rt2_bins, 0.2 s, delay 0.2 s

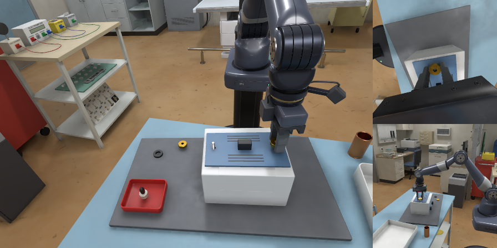R 619 68 958, -1 0 -100, 97 23 -1, 29. Base. Camera 1026 -7 1345, -73 -25 -63, -23 97 -12

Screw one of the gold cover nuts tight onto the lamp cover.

0 128 128 128 128 128 48 201 128 128 128
